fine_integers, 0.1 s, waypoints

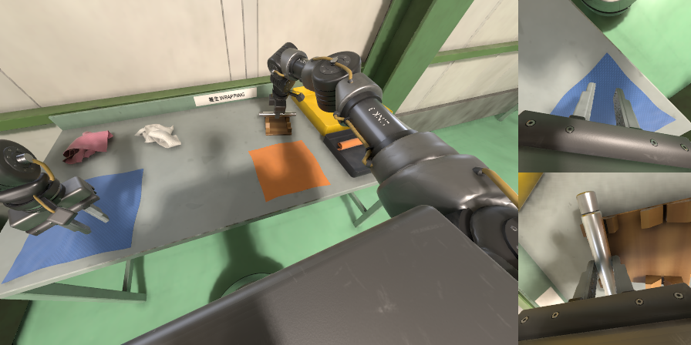R 775 -382 45, 35 -13 -93, -87 33 -37, 24. L 422 284 116, 0 0 -100, -42 91 0, 30. Base. Head -22 52. Camera 122 -28 523, 57 -23 -79, -37 -93 0
77544,-38228,4456,-16353,23806,-4582,2413,42208,28426,11602,6762,-30651,-8,2978,0,0,0,-3799,9039

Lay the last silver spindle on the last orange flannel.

76685,-37956,6555,-16284,23879,-4699,2,42097,28512,11697,6766,-30667,5,3029,2,0,-1,-3799,9039
